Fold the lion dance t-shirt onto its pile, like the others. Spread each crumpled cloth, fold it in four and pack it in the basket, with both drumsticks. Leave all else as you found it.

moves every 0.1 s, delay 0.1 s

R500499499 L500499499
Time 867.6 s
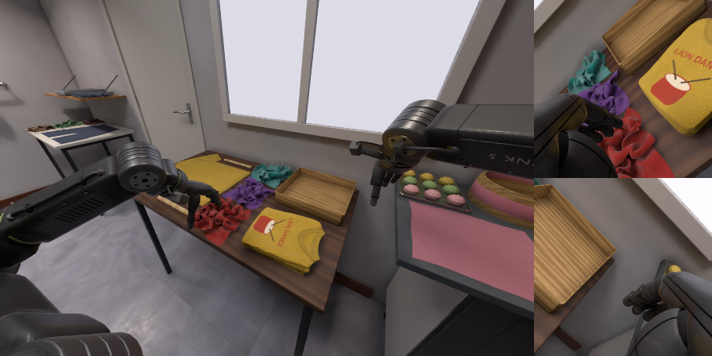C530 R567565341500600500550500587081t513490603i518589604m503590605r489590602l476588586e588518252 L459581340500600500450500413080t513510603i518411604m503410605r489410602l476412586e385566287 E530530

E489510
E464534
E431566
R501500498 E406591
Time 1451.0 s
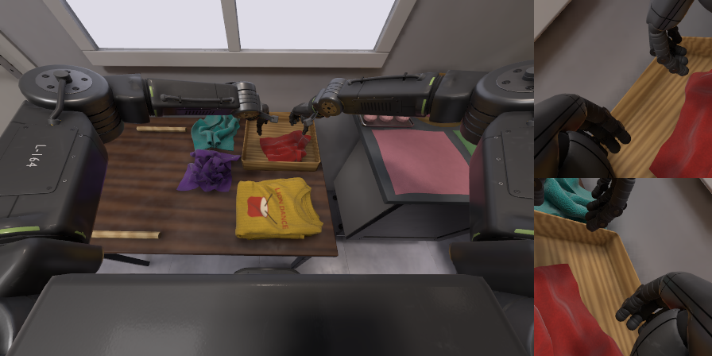C558 R528616373503600505442497582046t513510605i518568605m503569605r490569602l477570592e587543302 L496612369501600506472506404044t513489604i518433606m503433606r489432602l477431591e424547309 E500558

R479507508503480497500 L481493499e485493494
R477507508504480496500 L481493498499503499500e485493494
R475508507504479496500 L480493498500503499500
R473509507505479496500 L480492499500504500500
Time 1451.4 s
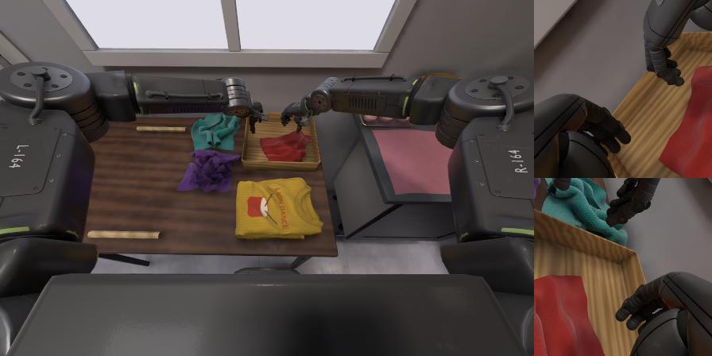C558 R521618377505599509425498567046t513510605i518568605m503569605r490569602l477570592e582548305 L490610369502600505469505405044t513489604i518433606m503433606r489432602l477431591e419545307 E500558

R472511506505478496500 L480493499500504500500
R472512506506479496500 L481494500500504500500
R473514506506479496500 L482494500500504500500
R474515505506481497500 L481494501500504500500
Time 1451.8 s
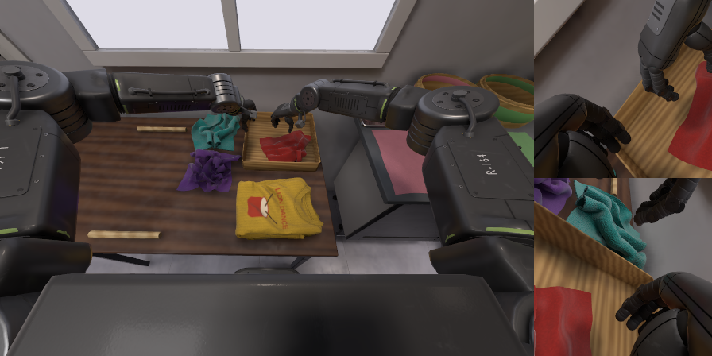C558 R513621379507599515412499548046t513510605i518568605m503569605r490569602l477570592e575555307 L484608369502600505465505406044t513489604i518433606m503433606r489432602l477431591e414544305 E500558

R476516505505482498500 L482494501500505500500
R480517504505484499500 L483495501500505500500
R483518503504486499500 L484495501500505500500
R488521502503488500500 L486495501500505500500
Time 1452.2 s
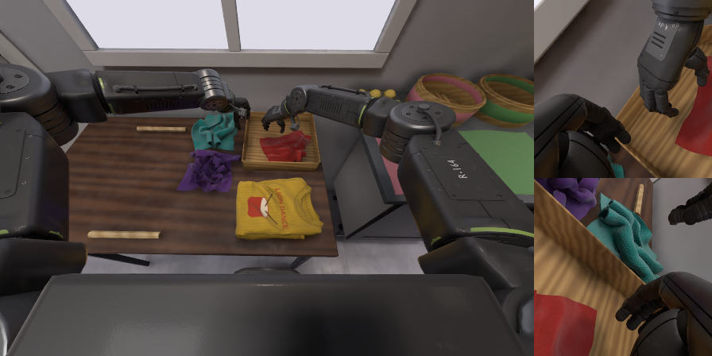C558 R506626382507598521405500530046t513510605i518568605m503569605r490569602l477570592e567563309 L479606370503600505461505408044t513489604i518433606m503433606r489432602l477431591e410543302 E500558

R491523502501490500500 L487496501500505500500
R494525501501493500500 L489496501500504500500
R495525500500494500500 L490497501500503500500
R497519499 L494498500500502500500
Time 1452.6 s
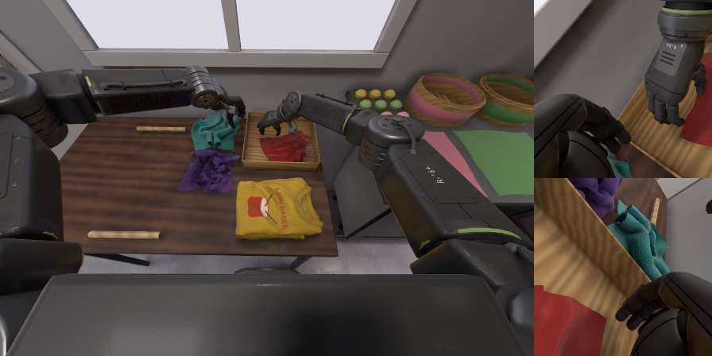C558 R502633383504597523402500519046t513510605i518568605m503569605r490569602l477570592e559570309 L474605371503600505456505410044t513489604i518433606m503433606r489432602l477431591e407543301 E500558

hold
L499499499
R500500498501500500500
R501499498
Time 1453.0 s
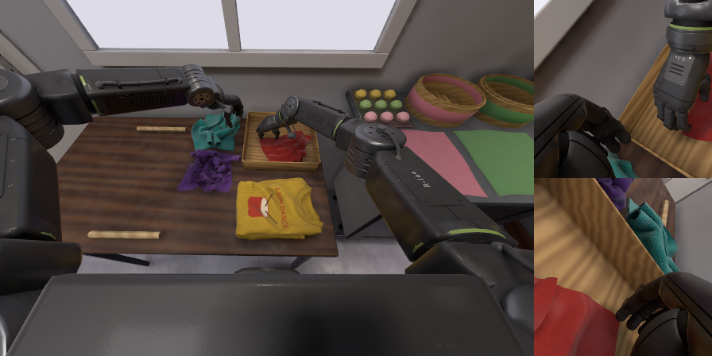C558 R502638383503597523401500515046t513510605i518568605m503569605r490569602l477570592e554573308 L473605371503600505455505411044t513489604i518433606m503433606r489432602l477431591e406543300 E500558

hold
hold
hold
hold
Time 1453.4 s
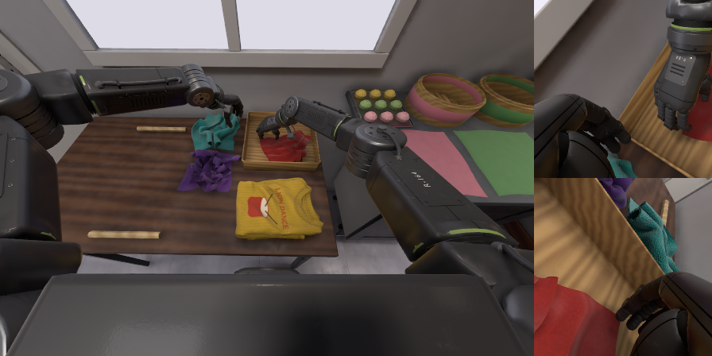C558 R502638383504597524401500516046t513510605i518568605m503569605r490569602l477570592e555573308 L473605371503600505455505411044t513489604i518433606m503433606r489432602l477431591e406543300 E500558

hold
R501498497 L501500498
hold
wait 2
L501499499
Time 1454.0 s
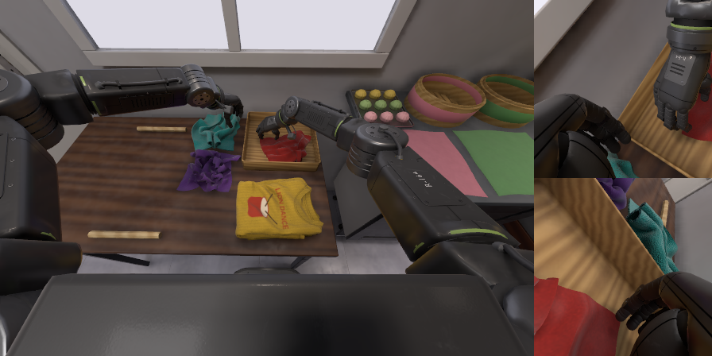C558 R502638383504597524401500516046t513510605i518568605m503569605r490569602l477570592e555573308 L473605371503600505455505411044t513489604i518433606m503433606r489432602l477431591e406543300 E500558

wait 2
R501502499
R502505499
R501508498
R501508498
hold
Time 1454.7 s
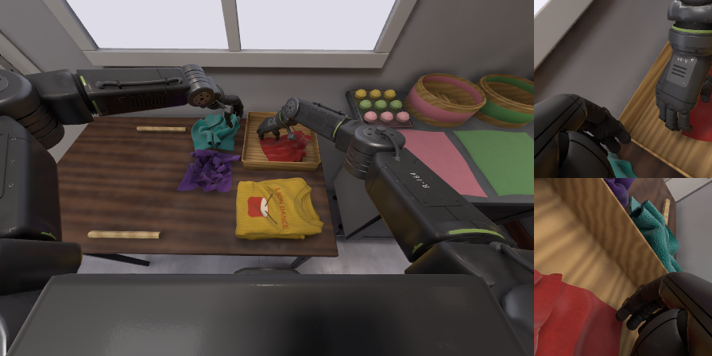C558 R502640383504597524401500516046t513510605i518568605m503569605r490569602l477570592e554574308 L473605371503600505455505411044t513489604i518433606m503433606r489432602l477431591e406543300 E500558

hold
hold
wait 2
R501500498
hold
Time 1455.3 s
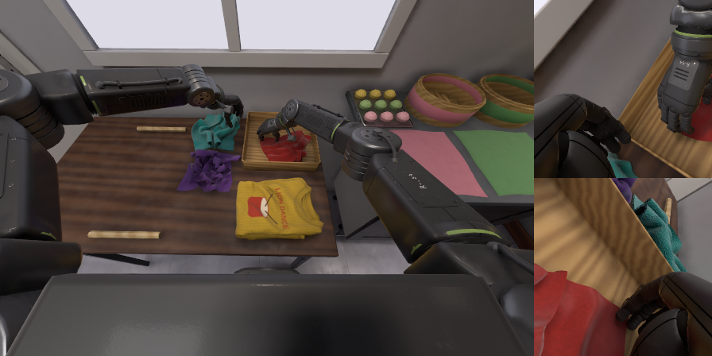C558 R502641383504597524401500516046t513510605i518568605m503569605r490569602l477570592e553575307 L473605371503600505455505411044t513489604i518433606m503433606r489432602l477431591e406543300 E500558

R501501498
hold
hold
R500500498
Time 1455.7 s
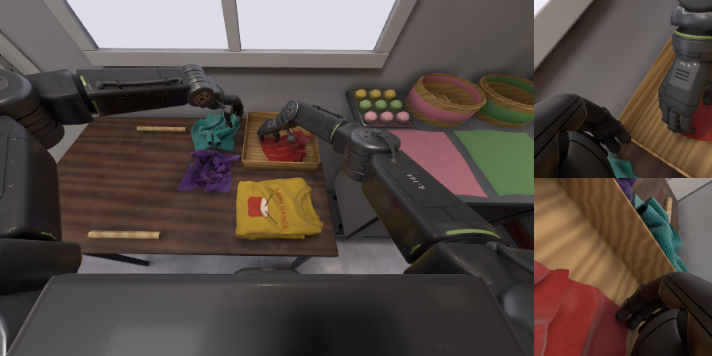C558 R502642383504597524401500516046t513510605i518568605m503569605r490569602l477570592e553575307 L473605371503600505455505411044t513489604i518433606m503433606r489432602l477431591e406543300 E500558

hold
hold
R501501499
hold
Ri500501500
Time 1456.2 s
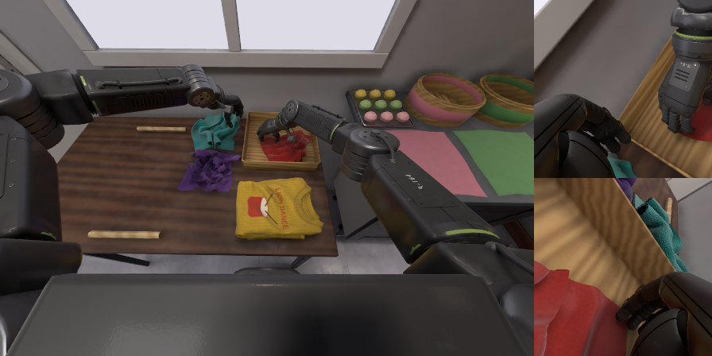C558 R502642384503597524401500516046t513510605i518568605m503569605r490569602l477570592e552576307 L473605371503600505455505411044t513489604i518433606m503433606r489432602l477431591e406543300 E500558

hold
hold
Rt500503500i500497500m500498500r500497500l500499500
Rt500508500i500492500m500492500r500492500l500493500
Rt500512500i500488500m500488500r500488500l500489500
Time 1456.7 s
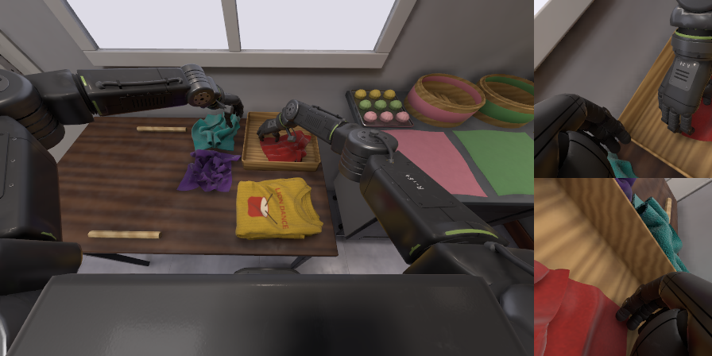C558 R502642384503597524401499516046t513510605i518568605m503568605r490569602l477570592e552576307 L473605371503600505455505411044t513489604i518433606m503433606r489432602l477431591e406543300 E500558

R501501498t500512500i500488500m500488500r500488500l500490500
R501501498500500499500t500511500i500488500m500490500r500495500l500490500
Rt501510498i500494499m500498500r500495500l500495500
Rt502521492i500488496m500495498r500495500l500494499
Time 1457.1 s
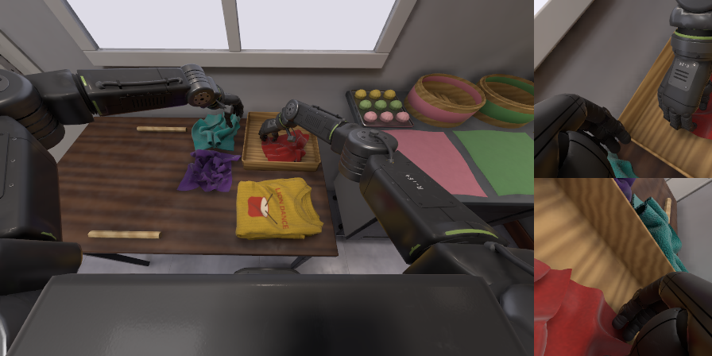C558 R502642384503597524401499516024t513521605i518559606m503556605r490556602l477559592e552576307 L473605371503600505455505411044t513489604i518433606m503433606r489432602l477431591e406543300 E500558

R502502498t503527488i500483494m500492497r500493500l500495499
Rt502521490
Rt502513494i499491497
Rt502509496r500498500l500498500
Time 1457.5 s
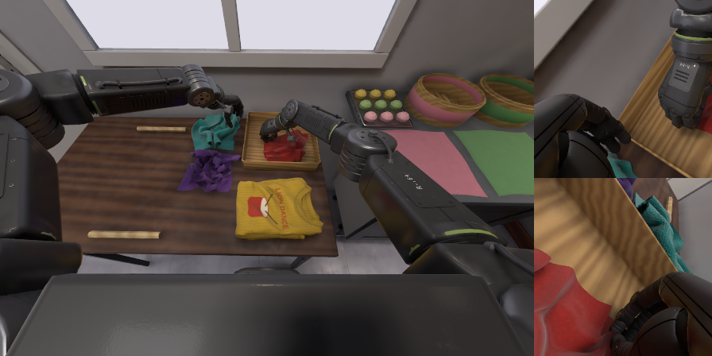C558 R502642384504597524401500516000t513540599i518549603m503548603r490549602l476551591e551576307 L473605371503600505455505411044t513489604i518433606m503433606r489432602l477431591e406543300 E500558

Rt501506498i499493498m501498500r500498500l500498500
R501501498t501502500i500494499m501499501r500498500l500498500
Rt501499501i500496500r500498500l500498500
Rt500497502i500497500m500500501r500498500l500498500
Rt500496502i500498500r500498500l500498500
Rt500495502i500499500
Rr500499500l501499500
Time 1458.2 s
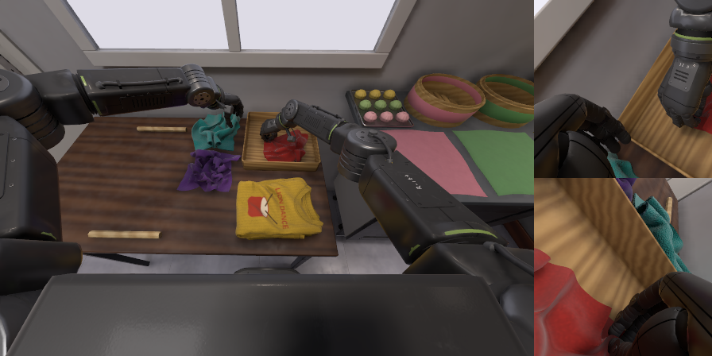C558 R502642384504597524401500516000t513537602i518548604m504548604r490545602l476547591e551576307 L473605371503600505455505411044t513489604i518433606m503433606r489432602l477431591e406543300 E500558

Rt500496501i500501500
R502501498t500497501
Rm500501500
R502501498t500498501i500501501
hold
Ri500502501
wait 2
R502500498t501504499i500499500m500499500
Rt501509497i500496499m500497499
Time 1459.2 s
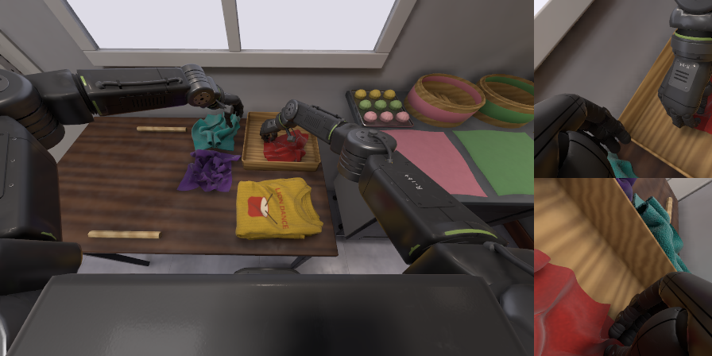C558 R502642384504597524401500516005t512531604i517548604m504549605r490544602l477546591e551576307 L473605371503600505455505411044t513489604i518433606m503433606r489432602l477431591e406543300 E500558

R502499498t502515495i500493498m500496499
Rt502513495m500496499r500499500l500499500
R501499498t502512495i500493498
Rt502512495m500496499l500498500
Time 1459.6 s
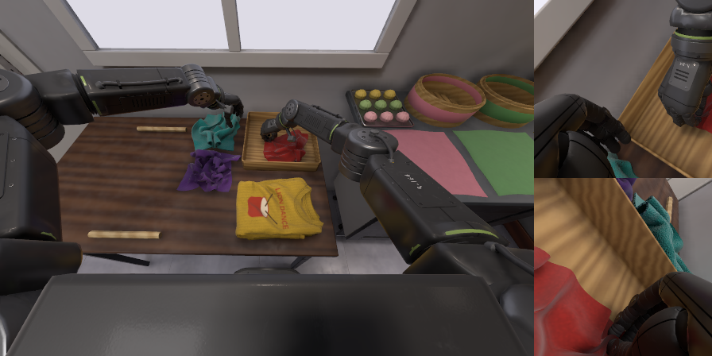C558 R502642384504597524401500516000t513536603i518547604m503547605r490544602l477546591e552576307 L473605371503600505455505411044t513489604i518433606m503433606r489432602l477431591e406543300 E500558

Ri499492497r500499500
Rm500496498r500499500
Rt502512495i499492497
Rr500499500
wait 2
R501492497499501500500
R502483497
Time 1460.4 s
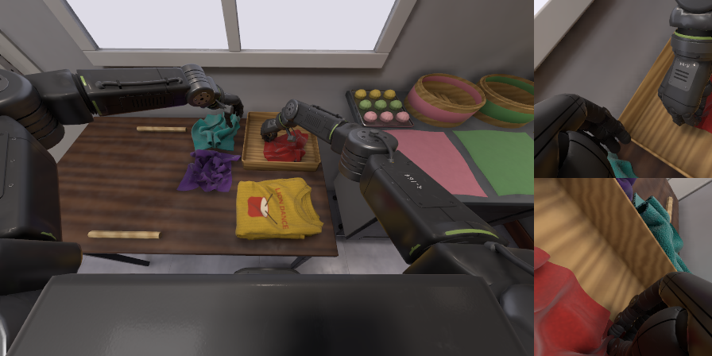C558 R502642384504597524401500516000t513536603i518547605m503546604r490542602l477544591e552576307 L473605371503600505455505411044t513489604i518433606m503433606r489432602l477431591e406543300 E500558

R503473496498503501500t501510496i499493497m501497499
R506467495497504501500t501504499i500496499m501499500
R510462494496506501500t501503499i500497499
R514459493495509501500t501505499i500496499
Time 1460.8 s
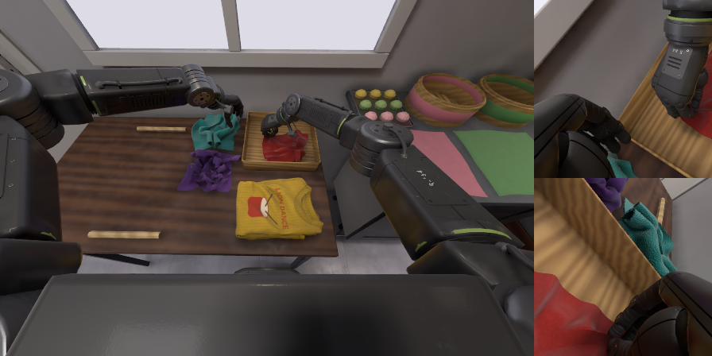C558 R503636383504597522402500518000t513536603i517547605m503546605r490542602l477544591e557572308 L473605371503600505455505411044t513489604i518433606m503433606r489432602l477431591e406543300 E500558

R521457493494513502500t501507497i499494498m500497499l500499500
R527457492493516502500t501509497e537467499
R532458491493518503500t501511495i499492497m500496498r500499500 Le502498501
R534460491493520503500t502512495i499491497m500496498
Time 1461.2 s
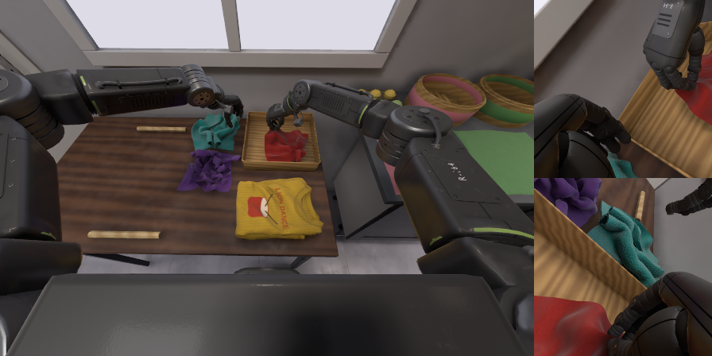C558 R508624381505599516404500529000t513536603i518547605m503546605r490542602l477543591e568564308 L473605371503600505455505411044t513489604i518433606m503433606r489432602l477431591e406543300 E500558

R534463491493520503500t502513494
R533467491493519503500
R531471492494518503500m501496498
R530474492494517503500
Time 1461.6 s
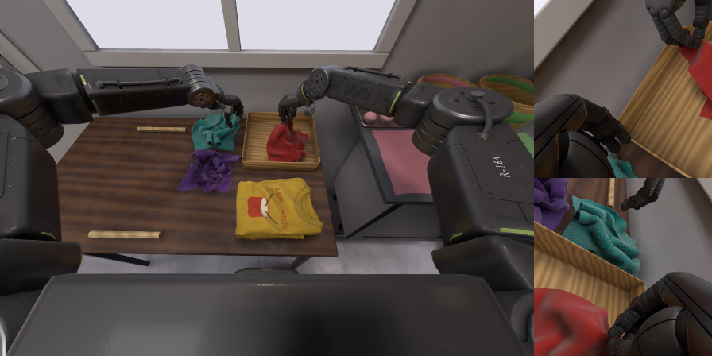C558 R519611379504600508413500550000t512536603i517547605m503545605r490541602l477543591e579554306 L473605371503600505455505411044t513489604i518433606m503433606r489432602l477431591e406543300 E500558

R528477493495516503500
R526480493496514503500i500491496
R523485494496512503500
R520488495497510503500
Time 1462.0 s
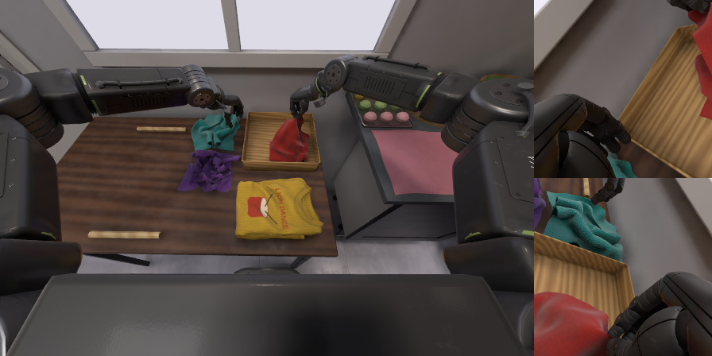C558 R526605377502600503422500562000t513536603i517546605m504545605r490541602l477543591e587549302 L473605371503600505455505411044t513489604i518433606m503433606r489432602l477431591e406543300 E500558

R514493496498507502500t501508497i500494498m500497499
Rt500504499i500496499m500498500
hold
Rm500498499l500499500
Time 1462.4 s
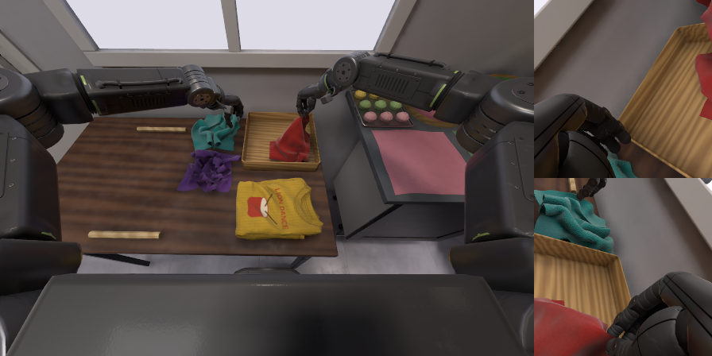C558 R531603376500600500428500569000t513536603i518547605m504545605r490541602l477543591e591547300 L473605371503600505455505411044t513489604i518433606m503433606r489432602l477431591e406543300 E500558

Rr500499500
Ri499495498
hold
hold
R499499499
R499499500
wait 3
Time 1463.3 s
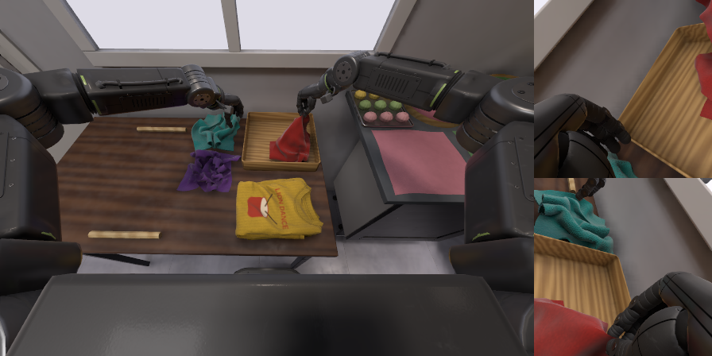C558 R531603376500600500428500569000t513536603i517547605m503545605r490540602l477542591e591547300 L473605371503600505455505411044t513489604i518433606m503433606r489432602l477431591e406543300 E500558

hold
L507502499500497500500t500497500i500502500m500501500r500502500l500502500
L514506501499494501500t500492499i500504499m500502499
L523511502499491501500t500497500i500502500m500501500
L529515503499489501500t500501500m500501500
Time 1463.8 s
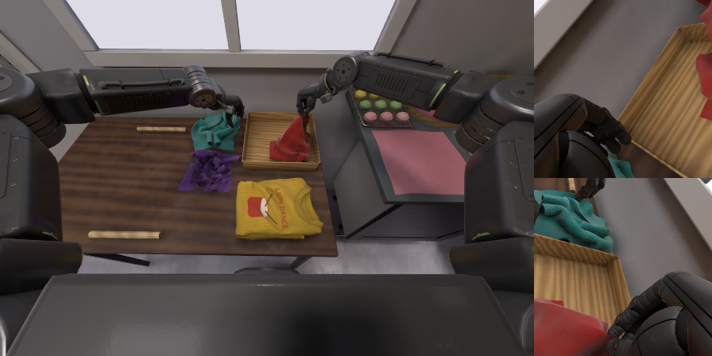C558 R531603376500600500428500569000t513536603i517547605m503545605r490540602l477542591e591547300 L474606371503600504457505410040t513486604i518434605m503433605r489433602l477432591e407543301 E500558

L532519503499487501500i500499500
L534523503499485501500
L533527503499485501500e543515518
L533530503499485501500
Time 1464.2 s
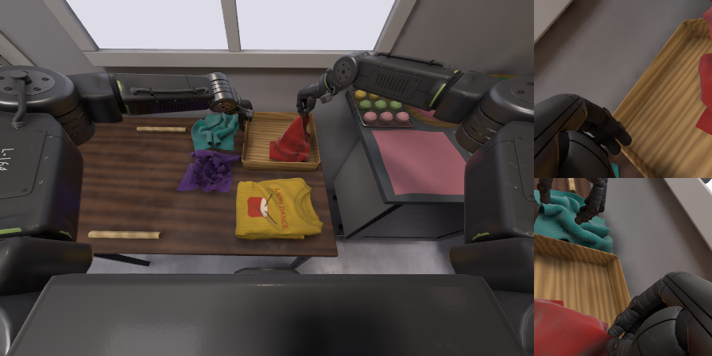C558 R531603376500600500428500569000t513536603i517547605m503545605r490540602l477542591e591547300 L482610372501600503466503406039t513487604i518435605m503434605r489434602l477432591e416546306 E500558

L530535503499485501500
L527538503499486500500
L525540503500487500500
L523539502500488500500
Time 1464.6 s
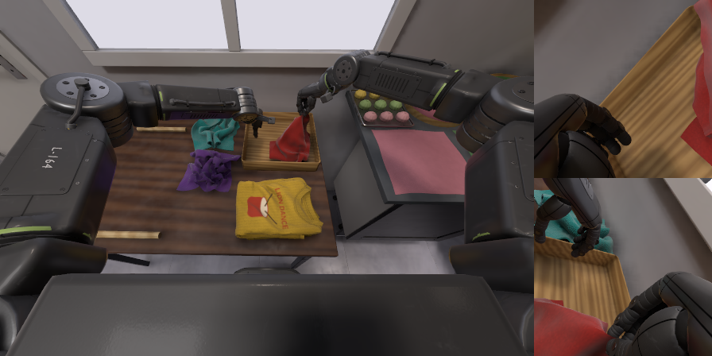C558 R531602376500600500428500569000t513536603i517547605m503545605r490540602l477542591e591547300 L492621374500600501484501401040t513487604i518435605m503434605r489434602l477432591e429551310 E500558

L522537501500490500500
L521533500501493500500e534524501
L519529499501495500500e531520500
L516523499
